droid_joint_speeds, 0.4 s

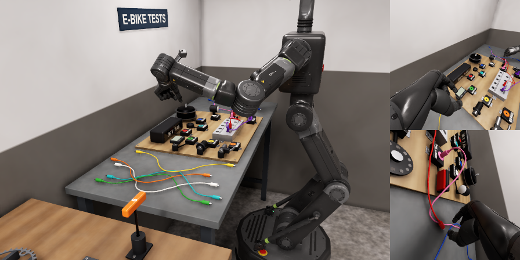R joints 57 85 -98 111 17 -14 20, 393 -407 877, 38 -31 -87, 64 77 0, 10, tips 15 29 124, 15 64 125, 7 44 74, -10 40 66, -21 39 60. L joints 41 62 -15 76 107 -92 -14, 438 399 1113, -29 -49 -82, -87 50 1, 10, tips 15 -29 125, 15 -64 126, 6 -44 74, -10 -40 66, -21 -39 60. Torso joints 387. Base. Camera -69 1474 1421, 35 -87 -35, -93 -36 -2

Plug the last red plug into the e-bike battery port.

[-0.22, -0.02, 0.15, 0.02, -0.56, -0.10, 0.46, 0.90, 0.000, 0.000, 0.000, 0.000, 0.000, 0.000, 0.000, 0.000, 0.000, 0.000, 0.000, 0.000, 0.000, 0.000, 0.000, 0.00, 0.00, 0.00, 0.00, 0.00, 0.00, 0.00, 0.89, 0.000, 0.000, 0.000, 0.000, 0.000, 0.000, 0.000, 0.000, 0.000, 0.000, 0.000, 0.000, 0.000, 0.000, 0.000, 0.000, 0.000, 0.000, 0.000]
